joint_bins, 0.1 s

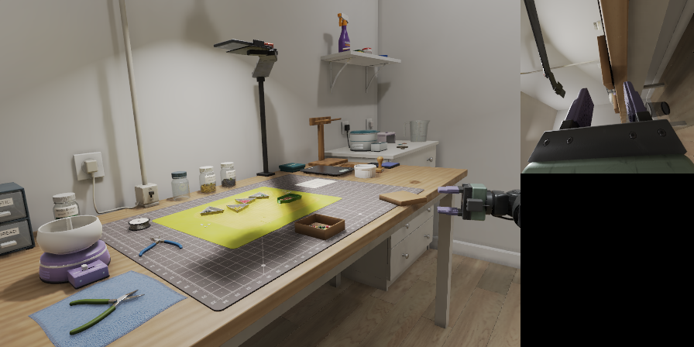R joints 68 86 86 90 -87 0, 433 -473 12, 95 32 -1, -1 0 -100, 50. Torso joints 303. Base. Camera 161 552 293, 70 -70 -18, -71 -70 -6

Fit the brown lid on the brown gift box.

125 128 128 128 131 128 135 128 128 128 128
